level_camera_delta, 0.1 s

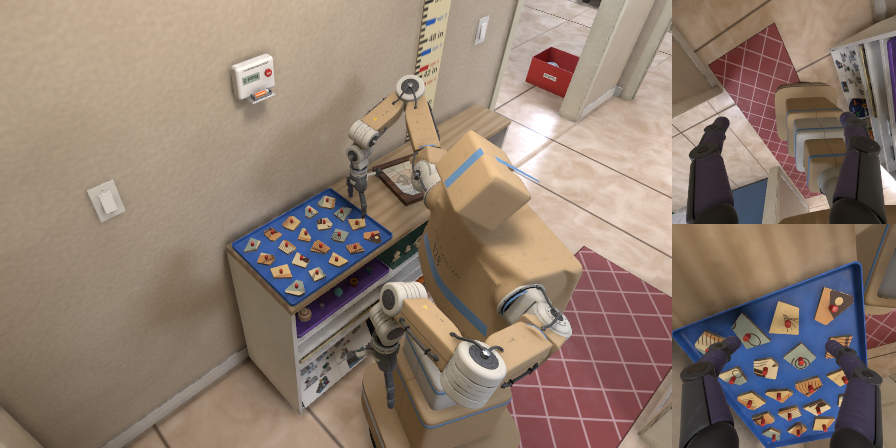R 90 1181 1294, 1 100 0, 35 0 -94, 100, tips 0 -59 146, 0 58 147. L 121 1104 589, -1 100 0, -30 0 95, 126, tips 0 75 146, 0 -74 147. Base. Camera 1286, 1 70 71, 100 -1 0

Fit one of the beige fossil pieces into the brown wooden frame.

R499520499500504501486t500505500i500489500 L500500500 B500500500
